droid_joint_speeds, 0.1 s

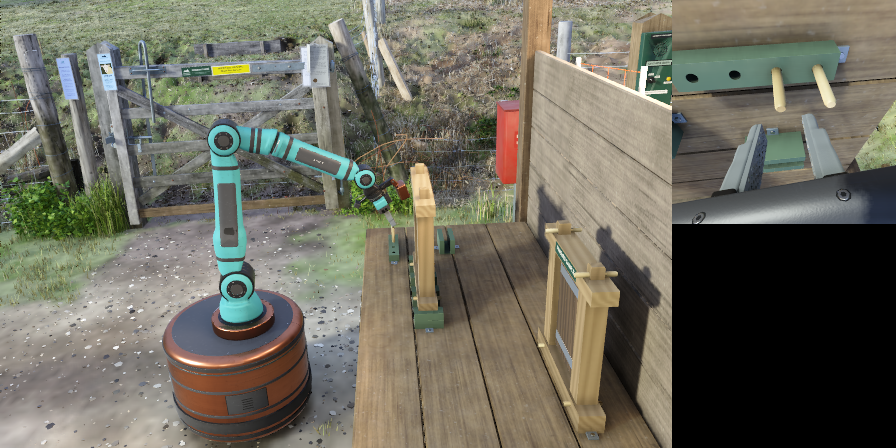R joints -37 -1 118 -1 36 1, 579 389 122, 36 27 -89, -60 80 0, 35. Base. Camera 1536 -1554 1011, -49 78 -38, 86 50 -8

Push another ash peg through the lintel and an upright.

[0.01, 0.06, 0.09, 0.01, -0.14, -0.02, 0.69, 0.000, 0.000, 0.00]
